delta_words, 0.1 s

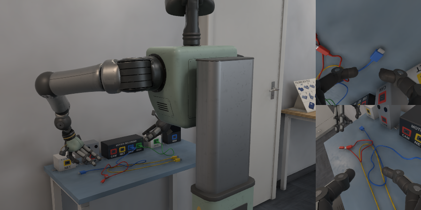R -66 501 1602, -78 57 -25, -11 26 96, 46, tips 0 -32 145, 23 103 129, 0 31 147, -23 102 129. L -378 583 1480, 28 94 18, -87 17 47, 31, tips 0 26 129, 23 -102 129, 0 -23 130, -23 -101 131. Base. Camera 1423, 0 20 98, 100 1 0

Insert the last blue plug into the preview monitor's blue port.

R right 0 tipaway 0 open 1t500499500i500500501m500500500r500500500 L left 4 down 8 away 5 tipaway 2 cw 13 tipleft 4 open 1t500499500i500500501m500500500r500498498 B500500500
